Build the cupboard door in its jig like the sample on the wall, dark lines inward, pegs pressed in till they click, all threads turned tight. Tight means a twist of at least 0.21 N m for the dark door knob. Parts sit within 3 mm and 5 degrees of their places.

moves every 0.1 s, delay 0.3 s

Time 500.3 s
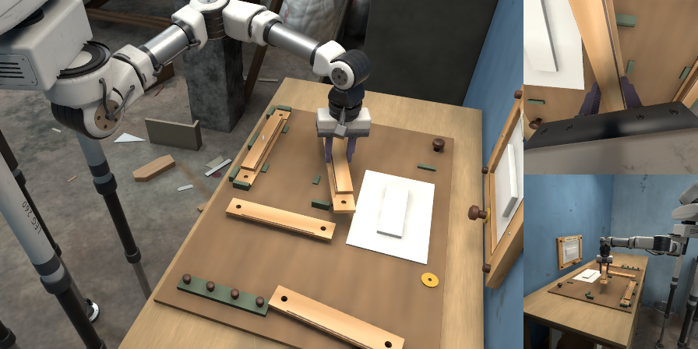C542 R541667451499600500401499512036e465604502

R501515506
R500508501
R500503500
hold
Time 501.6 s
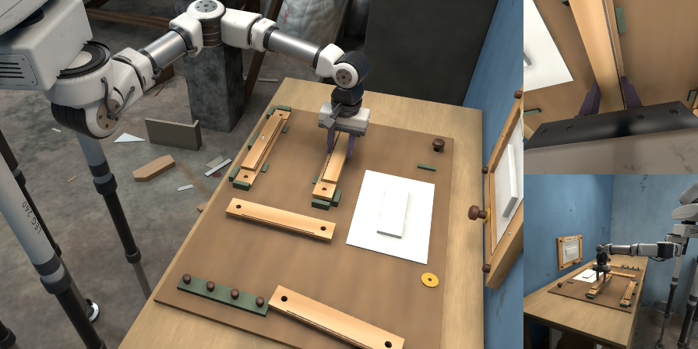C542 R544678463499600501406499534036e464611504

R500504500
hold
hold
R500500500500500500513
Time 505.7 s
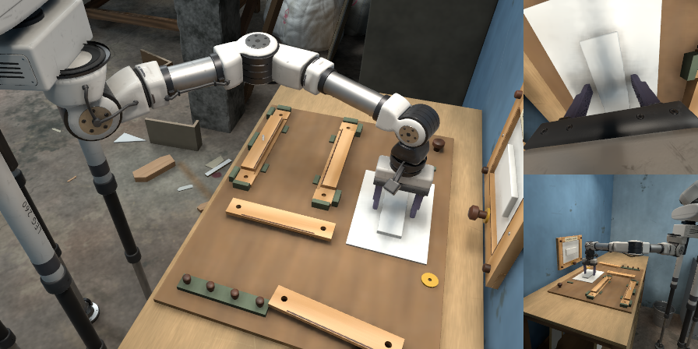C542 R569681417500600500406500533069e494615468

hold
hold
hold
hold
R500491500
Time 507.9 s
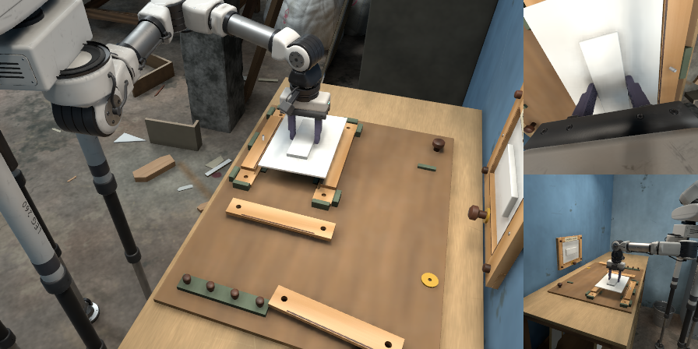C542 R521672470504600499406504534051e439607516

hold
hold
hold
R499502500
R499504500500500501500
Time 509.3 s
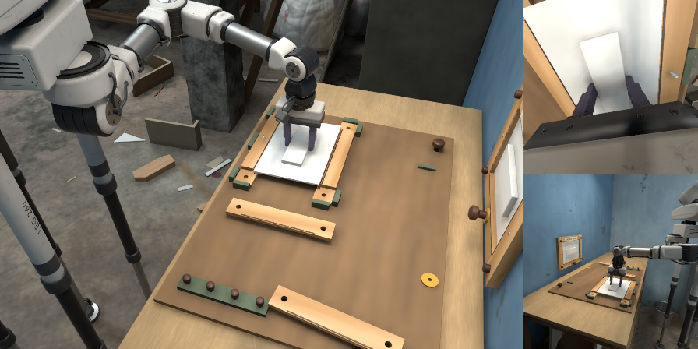C542 R520679471500600498406501534051e441610516

R500503501502500499500
R500502500
R500501499
hold
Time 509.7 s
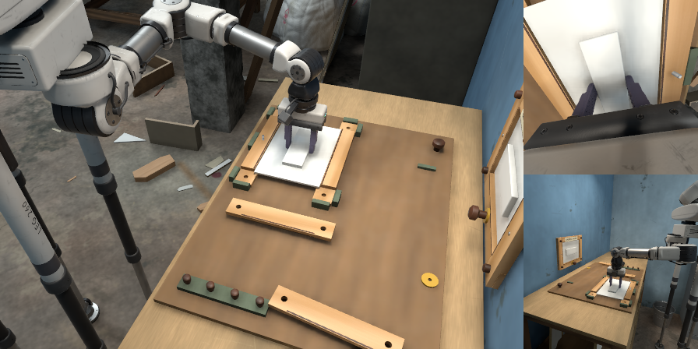C542 R520680472499600500406499533051e442610515

hold
R500500500
hold
R500500500500500500513
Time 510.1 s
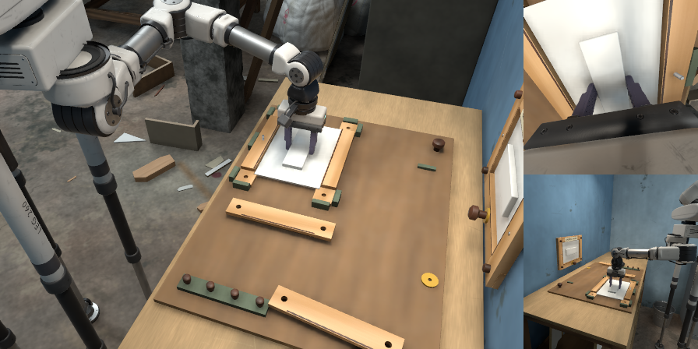C542 R520681471500600501406499533051e442610515

hold
hold
hold
hold
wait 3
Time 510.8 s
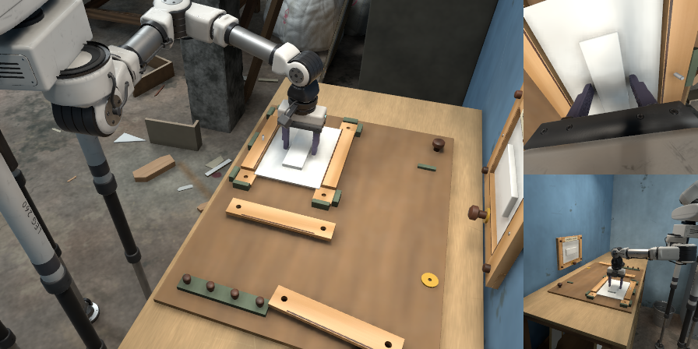C542 R520681471500600501406499533064e442610515

R500492500
R500483499500501500500
R500471493500503500500
R501465484500507501500
R502473466500514501500
R503487449500520500500
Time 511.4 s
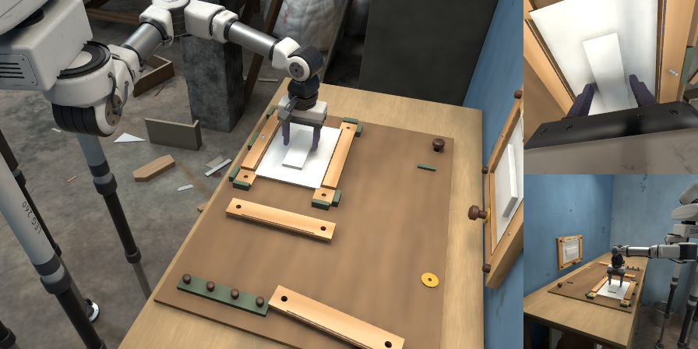C542 R520672469500600501407499536064e442606515

R504496438500524500500
R505499434499526500500
R505500433499527500500
R504500433500527500500
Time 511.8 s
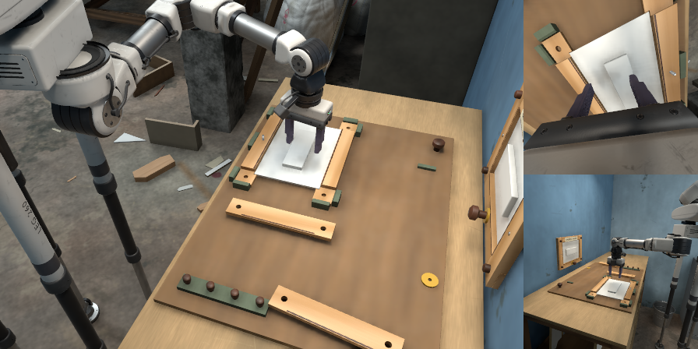C542 R521667451499600501419499558064e452603510

R504500434500527500500
R504500434499526500500
R504500434499526500500
R504499434500527500500
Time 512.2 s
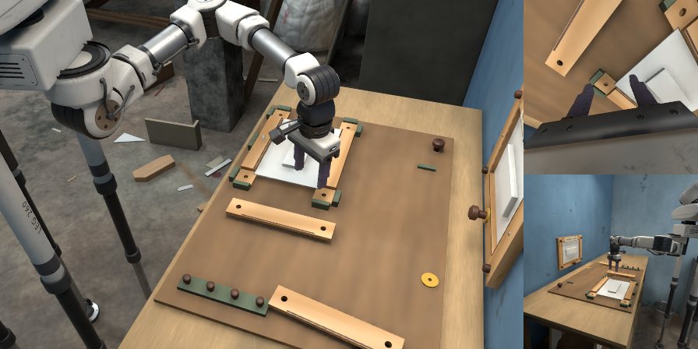C542 R523667423499600501448499585064e471603497

R504500434500527499500
R504500434499527499500
R505500434499526500500
R505500434500526500500
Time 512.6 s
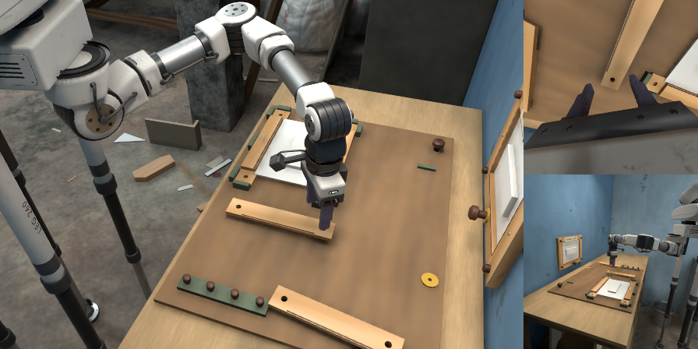C542 R524666395500600501484499599064e487604477

R504501435500526500500
R504501439500525500500
R503505450500520499500
R503509462499515499500
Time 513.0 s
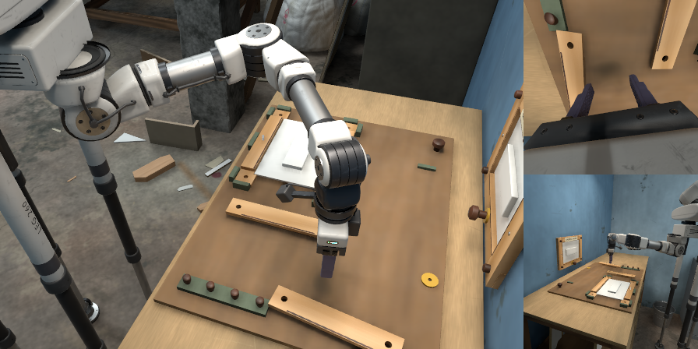C542 R526666364499600501527499596064e498606453

R502513478499509500500
R501513490500504500500
R501508497
R500502499
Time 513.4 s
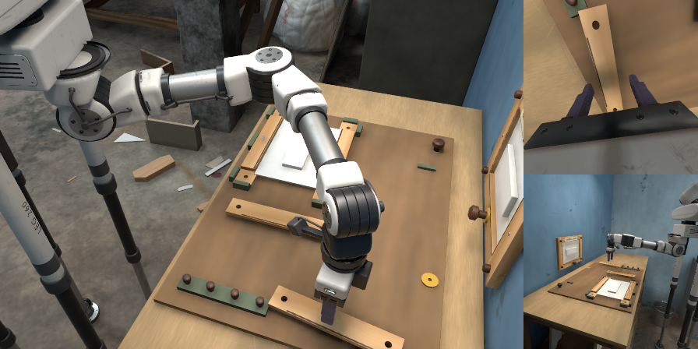C542 R526670350499600501545499589064e501609437

hold
R500500501
hold
hold
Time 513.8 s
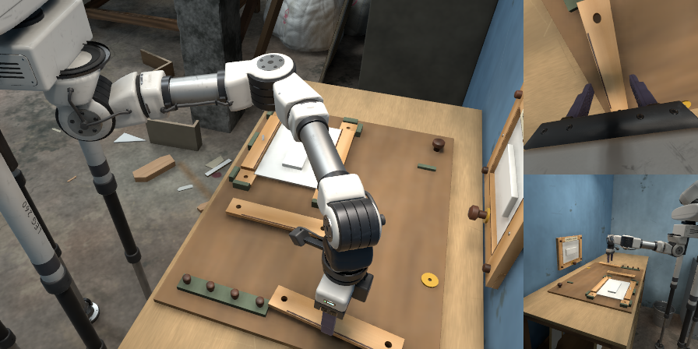C542 R527672349500600501545499589064e501610436

hold
R500509500499500500500
R500518500
R501521501
R501517501500501500468
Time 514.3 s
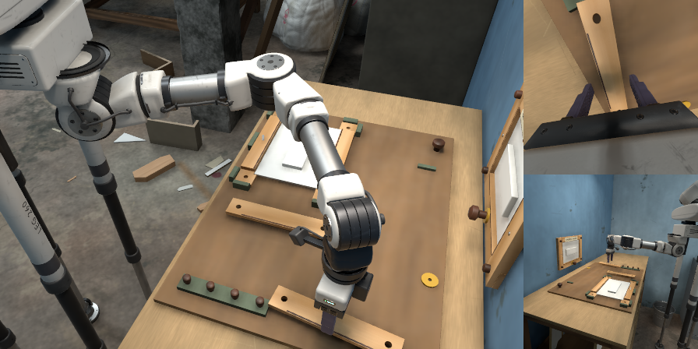C542 R527672349500600501545499589064e501611436

R500510500
R500504500
R500501500
hold
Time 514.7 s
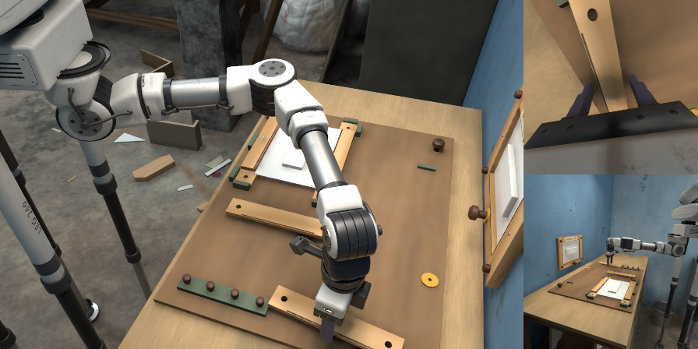C542 R527680350500600500546500589055e502615437

hold
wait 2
R500493500
R500484501500499500500
R500470503500496500500
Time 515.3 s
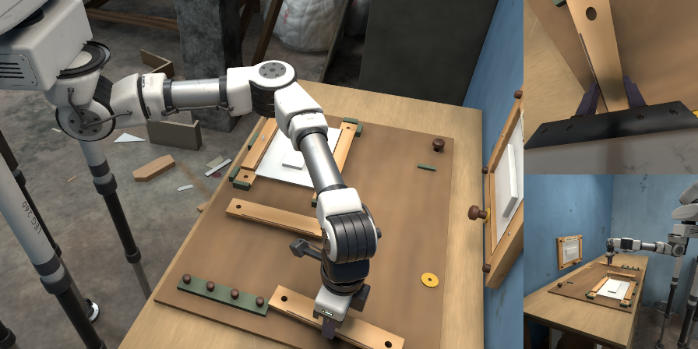C542 R527680350500600500546500589044e502615437

R499463508500492500500
R496470517500482500500
R494484526500472500500
R493494533500465501500
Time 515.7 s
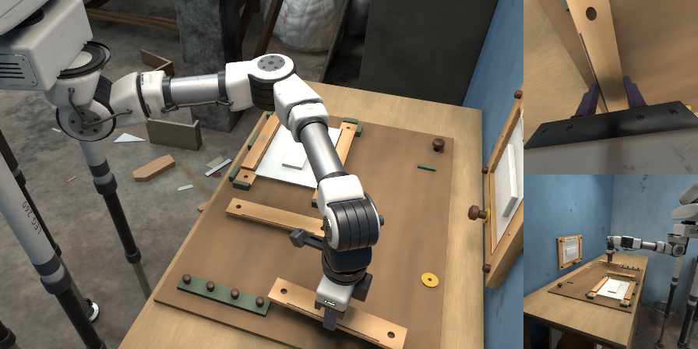C542 R527670351500600500541500591044e501609438

R492498536500462501500
R491500537500461501500e490497537
R491500537500460501500e489498535
R492499537500460501500e486495537
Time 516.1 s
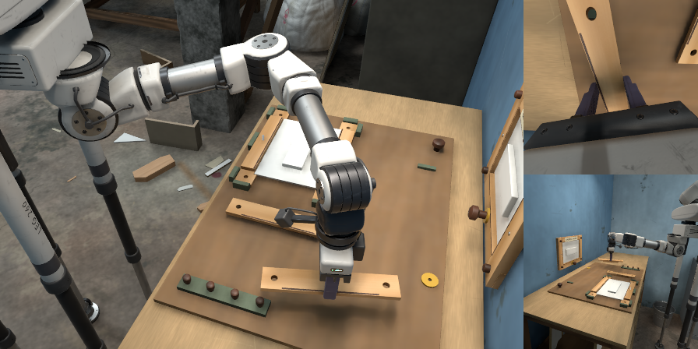C542 R524665364500600500495500600044e498605451

R492499537500460501500
R491500537500461501500
R491500536500461501500
R492500537499460500500
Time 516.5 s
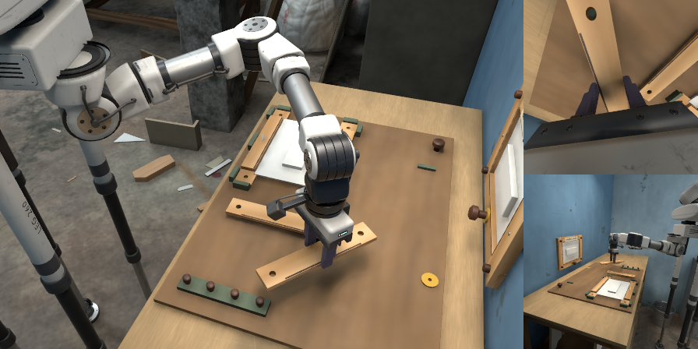C542 R521665380499600499441500581044e493603467

R492500537499460500500
R492499537499460500500
R492499537500461501500
R492500537500461501500
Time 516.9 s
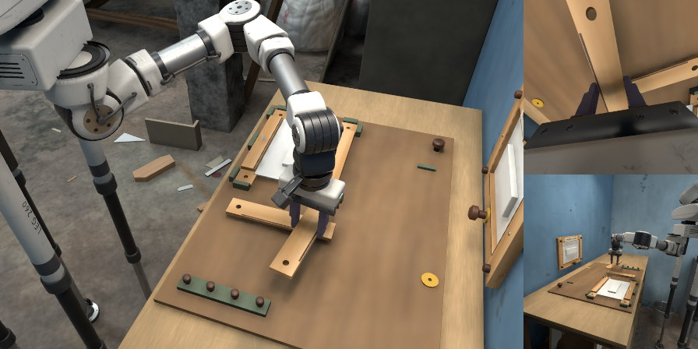C542 R517666395500600498406501535044e484600481

R492500537500460500500
R492500537500460500500
R493499537500461500500
R493499537500461500500
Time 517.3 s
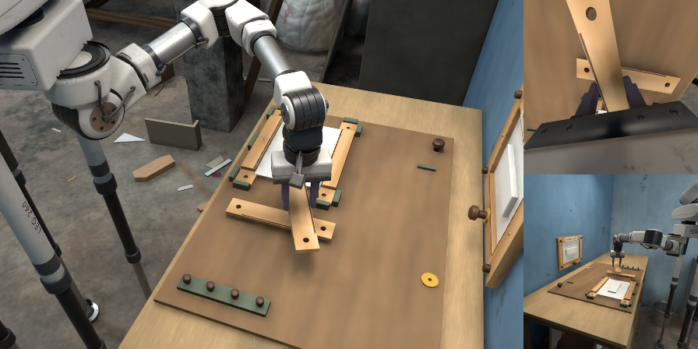C542 R514666411501600498402501478044e473596493

R492500537500461500500
R492501536500462500500
R493503533500465500500
R494513525500473500500
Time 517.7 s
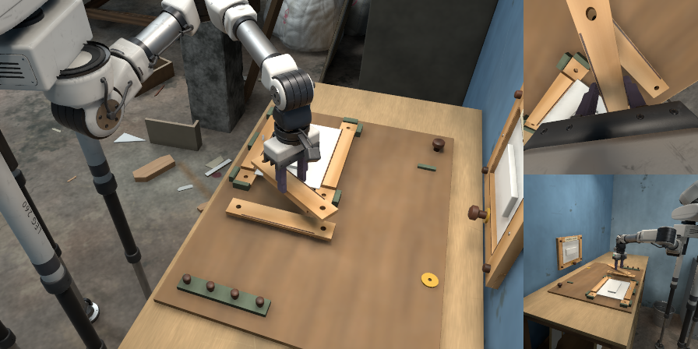C542 R511666427503600499430501429044e459591502

R496523516500482500500
R498523507500491500500
R500516503
R500508500
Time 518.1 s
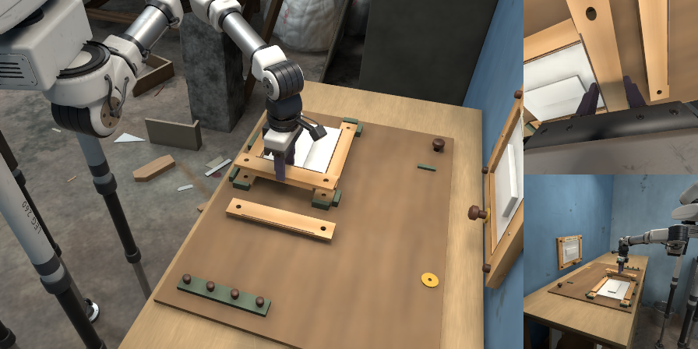C542 R509672438504600500465501406044e451591507

hold
hold
hold
hold
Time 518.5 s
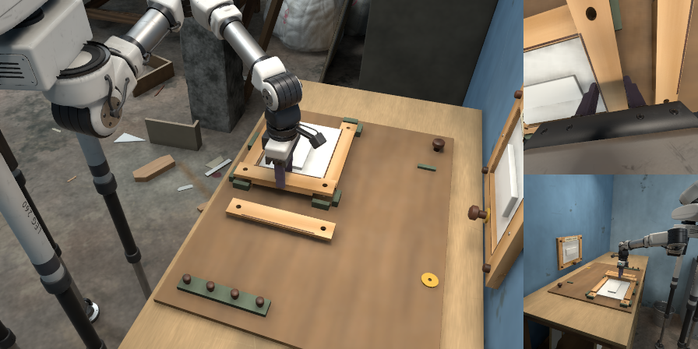C542 R509676439504600500466501406044e452593507

R500501501
R501503501
R501505501500500501500
R500505500
R499504500
R498502500501500501500
R499501500501500502500
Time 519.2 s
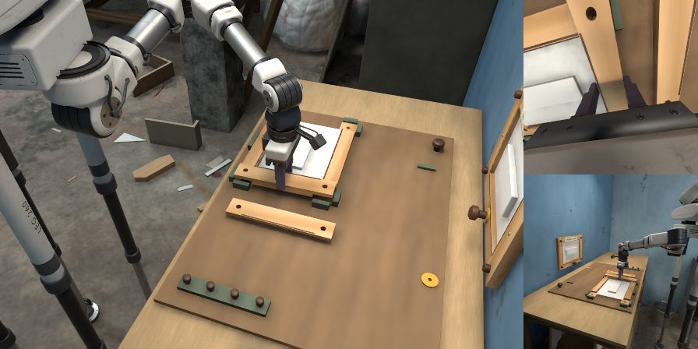C542 R509677439503600500466501406044e453594507

R500502500501500502500
R501502501
R501502502500500501500
R501504501
